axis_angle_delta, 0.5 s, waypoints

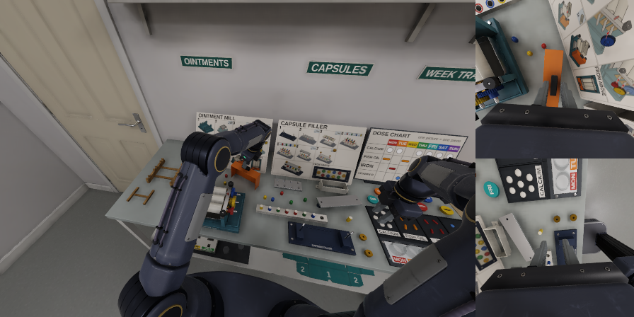R 412 -420 173, 0 1 -100, -100 0 0, 31. L 615 74 129, 11 22 -97, 91 -43 0, 24. Base. Camera 54 13 706, 71 13 -69, 18 -98 0

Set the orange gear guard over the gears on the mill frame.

right position: 0.0 0.0 0.0
left position: -0.1 0.0 -1.7; rotation: 0.57 0.72 -0.38 0.1
base: 0.0 0.0 0.0
